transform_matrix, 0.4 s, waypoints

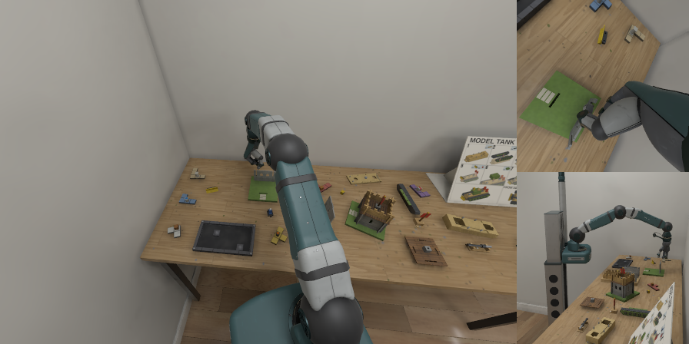R 686 -19 905, -24 -53 -81, 42 70 -58, 0, tips 49 36 102, 20 35 106, 6 43 74. Base. Camera 19 154 1552, 68 -17 -71, -24 -97 0
matrix: -0.875 0.421 -0.240 0.686 0.482 0.700 -0.527 -0.019 -0.054 -0.577 -0.815 0.905; gripper: 0.000; thumb: 0.049 0.036 0.102; index: 0.020 0.035 0.106; middle: 0.006 0.043 0.074
base: 0.000 0.000 0.000

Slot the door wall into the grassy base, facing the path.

matrix: -0.612 0.657 -0.440 0.628 0.790 0.488 -0.370 -0.055 -0.028 -0.574 -0.818 0.919
